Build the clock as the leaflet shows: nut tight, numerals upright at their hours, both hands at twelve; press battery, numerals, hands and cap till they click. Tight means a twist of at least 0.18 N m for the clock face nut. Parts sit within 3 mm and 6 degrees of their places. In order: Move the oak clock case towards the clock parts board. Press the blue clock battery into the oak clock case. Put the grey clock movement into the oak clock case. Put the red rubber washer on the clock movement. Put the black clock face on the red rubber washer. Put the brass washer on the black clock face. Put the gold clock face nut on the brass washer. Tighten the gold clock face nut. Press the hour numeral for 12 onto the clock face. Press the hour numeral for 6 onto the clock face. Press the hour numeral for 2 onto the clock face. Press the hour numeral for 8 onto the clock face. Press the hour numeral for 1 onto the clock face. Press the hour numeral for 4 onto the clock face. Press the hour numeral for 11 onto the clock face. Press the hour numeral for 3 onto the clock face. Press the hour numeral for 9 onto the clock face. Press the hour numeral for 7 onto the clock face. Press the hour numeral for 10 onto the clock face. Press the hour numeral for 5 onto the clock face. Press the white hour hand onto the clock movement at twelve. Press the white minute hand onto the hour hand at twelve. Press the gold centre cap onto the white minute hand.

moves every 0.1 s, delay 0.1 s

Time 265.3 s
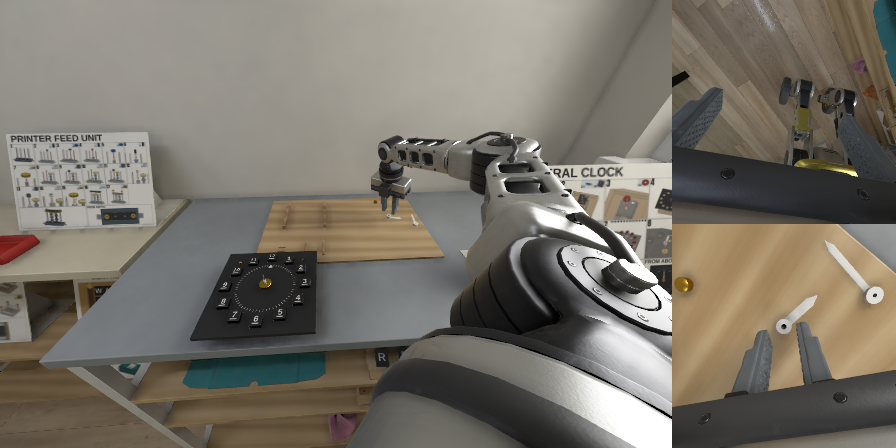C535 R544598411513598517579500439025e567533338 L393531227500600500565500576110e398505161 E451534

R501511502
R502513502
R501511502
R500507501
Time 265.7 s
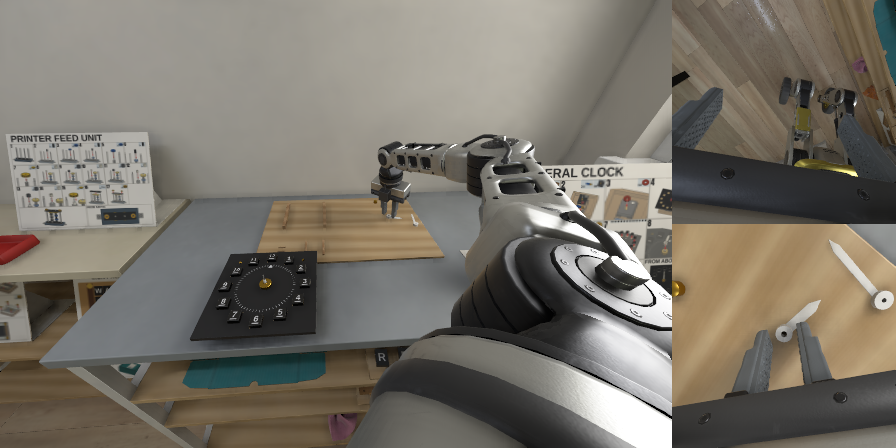C535 R544603412513598516579500438025e565534338 L393531227500600500565500576110e398505161 E451534

hold
hold
R500499500500500500475
hold
hold
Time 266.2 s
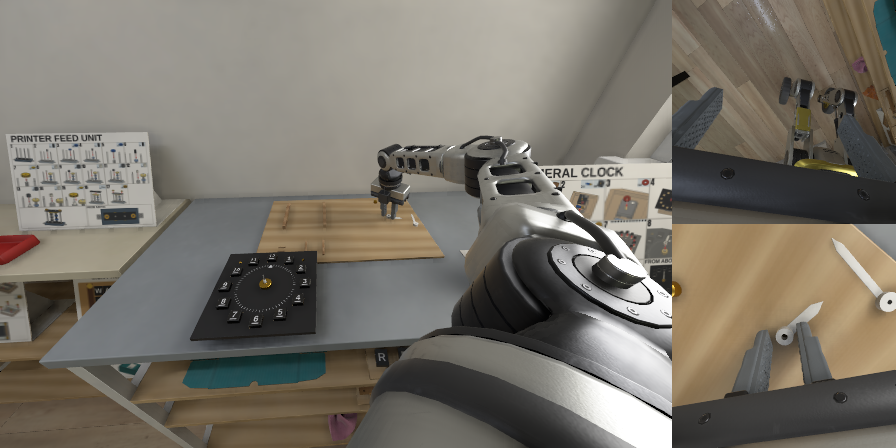C535 R544604412513598517579500439025e565534338 L393531227500600500565500576110e398505161 E451534

hold
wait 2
R499492498500499500500
R494483494499496500500
R481480482498489501500
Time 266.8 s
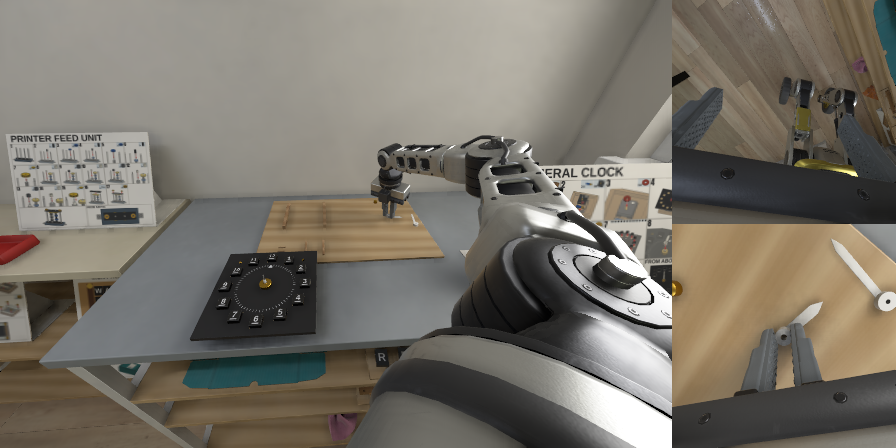C535 R544602412513598517579500439015e566534338 L393531227500600500565500576110e398505161 E451534

R468482469497481501500
R458485459497475500500
R453489454496471500500
R451491452496470501500
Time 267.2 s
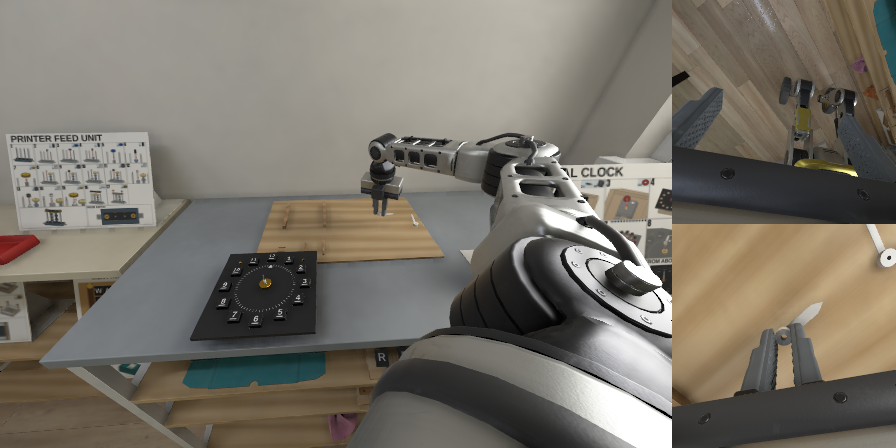C535 R531594400508598516592499462015e572533335 L393531227500600500565500576110e398505161 E451534

R450491452496470502500
R450492451497470501500e494495503
R450492451498469501500e489492505
R450491451499469502500e484493508
